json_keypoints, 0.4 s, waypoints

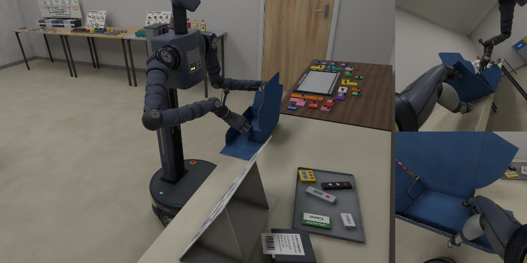R 427 -75 805, -9 57 -81, 100 2 -9, 88, tips 16 -9 124, 22 94 126, 11 95 125, -18 100 120, -28 91 108. L 414 240 820, 30 -80 -52, -18 49 -85, 77, tips 15 -1 124, 21 -92 126, 4 -95 125, -13 -92 122, -28 -94 107. Base. Camera 987 -1339 1543, -48 73 -48, 85 52 -6
{"right": {"points": [437.0, -143.9, 902.8, 372.7, -75.9, 810.1, 480.7, -74.2, 800.0], "thumb": [15.8, -8.8, 124.1], "index": [22.3, 94.1, 125.6], "middle": [11.2, 95.2, 124.9], "ring": [-18.1, 99.9, 120.5], "little": [-27.7, 91.4, 108.4]}, "left": {"points": [377.6, 336.2, 882.8, 404.8, 264.3, 778.7, 422.4, 216.7, 861.4], "thumb": [15.5, -1.3, 124.3], "index": [20.8, -92.1, 125.6], "middle": [3.9, -94.7, 125.2], "ring": [-12.5, -92.4, 121.8], "little": [-27.5, -93.7, 107.2]}, "base": [0.0, 0.0, 0.000]}

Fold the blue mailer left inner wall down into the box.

{"right": {"points": [439.7, -144.7, 888.5, 371.7, -75.3, 800.3, 476.7, -73.7, 784.5], "thumb": [14.9, -6.8, 124.7], "index": [21.3, 93.8, 125.4], "middle": [3.6, 95.4, 125.0], "ring": [-12.4, 90.0, 121.6], "little": [-27.7, 91.9, 108.2]}, "left": {"points": [413.8, 301.7, 904.1, 420.7, 228.9, 798.1, 425.7, 176.7, 875.5], "thumb": [15.4, -2.6, 124.9], "index": [21.5, -91.7, 125.5], "middle": [4.0, -91.5, 125.5], "ring": [-12.5, -91.8, 121.9], "little": [-27.6, -93.1, 107.5]}, "base": [0.0, 0.1, 0.000]}
